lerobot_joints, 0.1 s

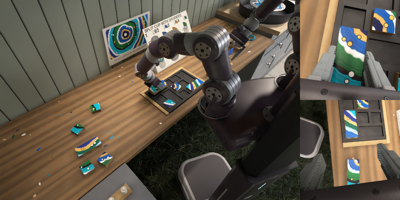R joints 6 35 -14 130 51 45 9, 410 -104 237, 3 55 -84, 85 43 31, 94. L joints 30 29 70 49 -131 -48 -136, 458 276 57, 23 -52 -83, -92 -40 0, 50. Torso joints 804. Base. Camera -324 579 844, 64 -20 -74, -31 -95 -1
{"right_j1.pos": 6.4, "right_j2.pos": 34.9, "right_j3.pos": -13.8, "right_j4.pos": 129.5, "right_j5.pos": 51.4, "right_j6.pos": 44.6, "right_j7.pos": 9.5, "right_grip.pos": 100, "left_j1.pos": 30.2, "left_j2.pos": 29.1, "left_j3.pos": 70.5, "left_j4.pos": 48.7, "left_j5.pos": -130.8, "left_j6.pos": -47.9, "left_j7.pos": -135.9, "left_grip.pos": 53, "t1.pos": 804.0, "forward.pos": 0.0, "left.pos": 0.0, "turn_left.pos": 0.0}

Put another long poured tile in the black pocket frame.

{"right_j1.pos": 6.5, "right_j2.pos": 34.9, "right_j3.pos": -13.8, "right_j4.pos": 129.5, "right_j5.pos": 51.4, "right_j6.pos": 44.7, "right_j7.pos": 9.5, "right_grip.pos": 100, "left_j1.pos": 30.3, "left_j2.pos": 30.0, "left_j3.pos": 70.6, "left_j4.pos": 48.2, "left_j5.pos": -130.3, "left_j6.pos": -47.4, "left_j7.pos": -136.4, "left_grip.pos": 43, "t1.pos": 804.0, "forward.pos": 0.0, "left.pos": -0.1, "turn_left.pos": 0.0}
